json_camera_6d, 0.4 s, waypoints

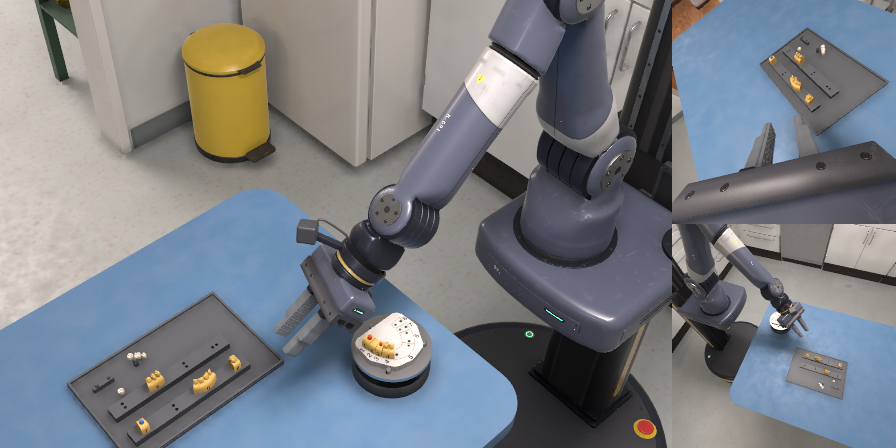R -60 147 1187, -65 70 30, -34 -62 71, 27. Base. Camera 1061, 0 -70 -72
{"arm": {"position": [-0.060, 0.147, 1.187], "rotation": [-0.682, -0.354, -0.640, -0.343, -0.617, 0.708], "gripper": 0.027}, "base": [0.000, 0.000, 0.000]}

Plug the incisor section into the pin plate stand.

{"arm": {"position": [-0.162, 0.173, 1.201], "rotation": [-0.487, -0.123, -0.865, -0.736, -0.476, 0.482], "gripper": 0.027}, "base": [0.000, 0.000, 0.000]}
